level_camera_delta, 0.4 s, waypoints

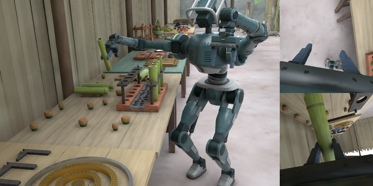R -233 319 1802, -25 45 -86, 96 0 -28, 31. L 345 275 1247, -13 98 -12, -76 -2 65, 77. Base. Camera 1350, -1 30 95, 100 5 0

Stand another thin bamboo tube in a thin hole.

R564493431468459503469 L500500500 B500500500
